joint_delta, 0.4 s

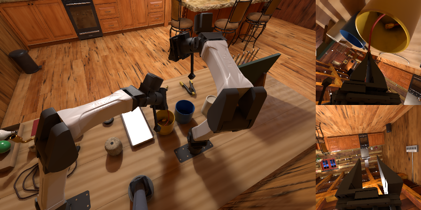R joints -20 -17 99 37 59 -19, 419 -349 303, 88 23 -42, -27 96 -4, 45. L joints 67 34 72 26 89 30, 261 -240 128, 28 -70 -66, 67 63 -39, 3. Camera -90 -32 641, 58 -27 -77, -41 -91 0

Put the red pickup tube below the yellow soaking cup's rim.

L502516485539502364497
